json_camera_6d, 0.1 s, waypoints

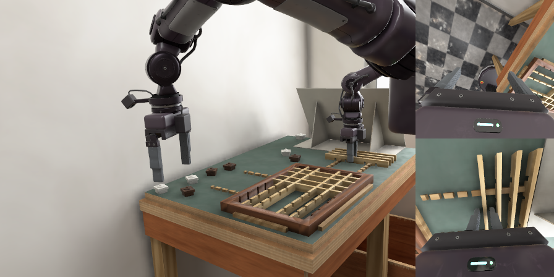R 547 73 1387, 7 97 22, 67 -21 71, 22. L -74 60 784, 8 97 22, 41 -23 88, 110. Base. Camera 462, -8 -97 -22
{"right": {"position": [0.547, 0.073, 1.387], "rotation": [-0.735, -0.097, 0.671, 0.675, -0.209, 0.708], "gripper": 0.022}, "left": {"position": [-0.074, 0.060, 0.784], "rotation": [-0.910, -0.018, 0.414, 0.407, -0.231, 0.884], "gripper": 0.110}, "base": [0.000, 0.000, 0.000]}

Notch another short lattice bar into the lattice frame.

{"right": {"position": [0.546, 0.073, 1.387], "rotation": [-0.733, -0.090, 0.674, 0.676, -0.208, 0.707], "gripper": 0.000}, "left": {"position": [-0.075, 0.061, 0.783], "rotation": [-0.907, -0.020, 0.421, 0.414, -0.227, 0.881], "gripper": 0.110}, "base": [0.000, 0.000, 0.000]}
